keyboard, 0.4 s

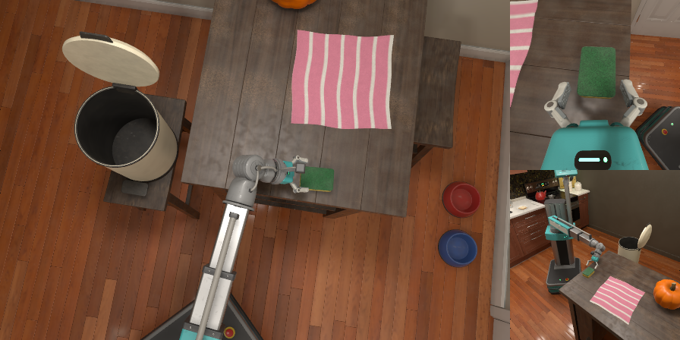R 141 1149 174, 83 56 -2, 0 -3 -100, 70. Camera 1203, 0 99 16, 100 0 0

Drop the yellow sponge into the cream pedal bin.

> d16 f1 s7 i1 e5
